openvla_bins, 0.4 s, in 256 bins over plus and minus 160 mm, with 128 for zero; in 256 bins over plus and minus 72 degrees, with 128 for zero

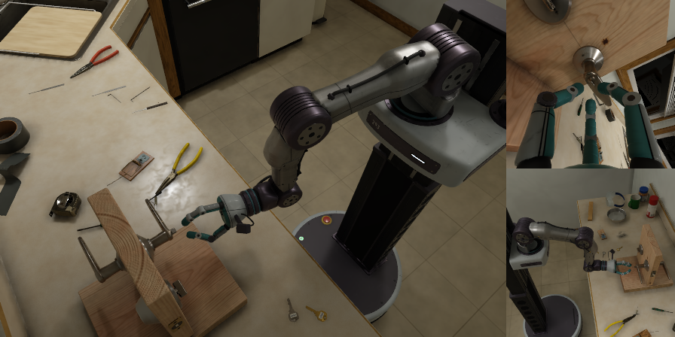R -137 123 786, -91 33 -23, -35 -93 6, 22, tips 0 -17 123, 15 9 123, -16 9 123. Camera 876, 1 -58 -81

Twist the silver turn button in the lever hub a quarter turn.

111 134 126 128 128 128 48 128 128 128 128 128 128 128 128 128
